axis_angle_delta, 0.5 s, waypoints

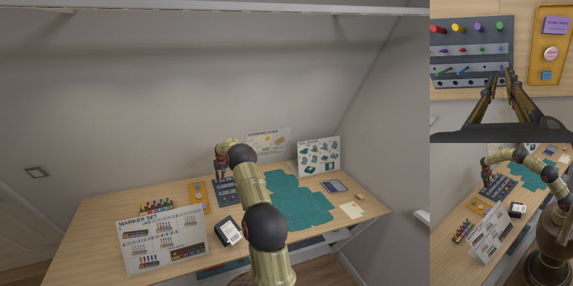R 754 -145 117, 1 0 -100, 12 99 0, 19. Base. Camera 64 159 1016, 75 -28 -60, -35 -94 0

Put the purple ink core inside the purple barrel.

position: 0.1 0.2 -0.1; rotation: -0.99 -0.09 -0.06 0.2
base: 0.0 0.0 0.0
